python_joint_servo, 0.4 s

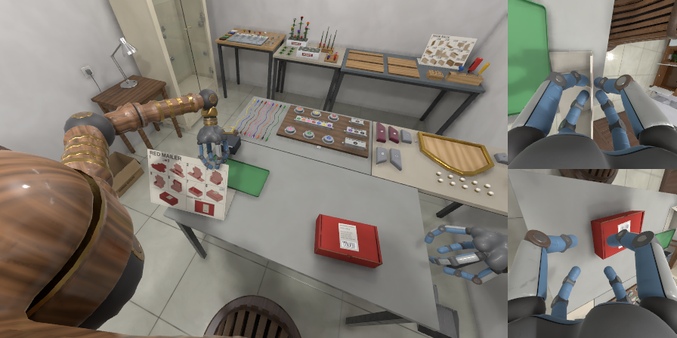R joints 87 72 -98 94 102 -84 -40, 536 -498 219, -7 50 -86, 72 62 31, 80, tips 0 -50 179, 50 0 179, 0 50 179, -50 0 179. L joints 60 80 -100 82 105 -99 78, 597 408 257, -46 -22 -86, -48 -75 45, 21, tips 0 18 179, 24 0 179, 0 -23 179, -22 0 179. Torso joints 511. Base. Camera 109 27 932, 60 23 -77, 36 -93 0
right.servo_j([1.523, 1.258, -1.714, 1.633, 1.784, -1.459, -0.694])
right.gripper.move(0.080)
right.move_thumb(0.000, -0.050, 0.179)
right.move_index(0.050, 0.000, 0.179)
right.move_middle(0.000, 0.050, 0.179)
right.move_ring(-0.050, 0.000, 0.179)
left.servo_j([1.044, 1.398, -1.738, 1.438, 1.826, -1.730, 1.357])
left.gripper.move(0.021)
left.move_thumb(0.000, 0.018, 0.179)
left.move_index(0.024, 0.000, 0.179)
left.move_middle(0.000, -0.023, 0.179)
left.move_ring(-0.022, 0.000, 0.179)
torso.move(0.511)
base.move(0.000, 0.000, 0.000)

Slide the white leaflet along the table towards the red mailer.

left.servo_j([1.047, 1.391, -1.742, 1.445, 1.819, -1.724, 1.360])
left.gripper.move(0.003)
left.move_thumb(0.000, 0.009, 0.178)
left.move_index(0.017, 0.000, 0.179)
left.move_middle(0.000, -0.013, 0.178)
left.move_ring(-0.013, 0.000, 0.178)
